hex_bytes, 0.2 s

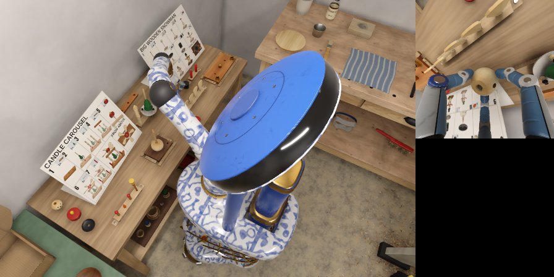R -174 1163 993, 10 98 19, -99 9 6, 45, tips 0 -31 146, 27 15 146, -27 15 145. Base. Camera 1281, 0 86 51, 100 0 0

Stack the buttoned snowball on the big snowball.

86580067F794900AEBC8F800800800800800800800800800800800800
